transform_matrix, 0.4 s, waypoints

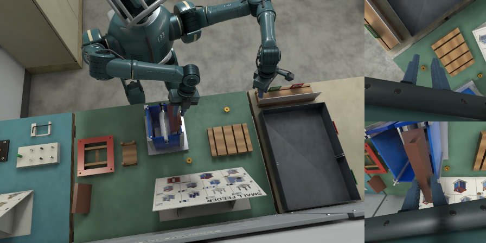R 445 15 263, 19 -31 -93, 21 94 -27, 21. L 494 378 274, 23 8 -97, 48 -87 4, 24. Base. Camera 821 -115 1209, -33 13 -93, 37 93 0
right matrix: -0.959 0.209 0.193 0.445 0.142 0.939 -0.313 0.015 -0.247 -0.272 -0.930 0.263; gripper: 0.021
left matrix: 0.845 0.483 0.227 0.494 0.479 -0.874 0.080 0.378 0.237 0.042 -0.971 0.274; gripper: 0.024
base: 0.000 0.000 0.000

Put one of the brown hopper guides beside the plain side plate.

right matrix: -0.961 0.207 0.185 0.447 0.136 0.933 -0.334 0.014 -0.242 -0.296 -0.924 0.230; gripper: 0.000
